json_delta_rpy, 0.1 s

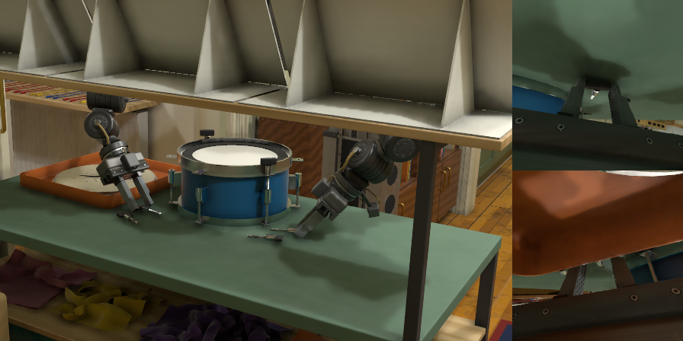R 638 -133 836, 0 64 -77, -100 1 0, 35. L 510 239 836, 32 -56 -76, 87 50 0, 35. Base. Camera 1733 1101 1386, -75 -61 -27, -64 77 3

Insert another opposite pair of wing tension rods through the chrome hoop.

{"right": {"position": {"x": 0.3, "y": 0.1, "z": 13.0}, "grip": 0.00}, "left": {"position": {"x": 0.7, "y": -0.2, "z": 12.0}, "grip": 0.00}}
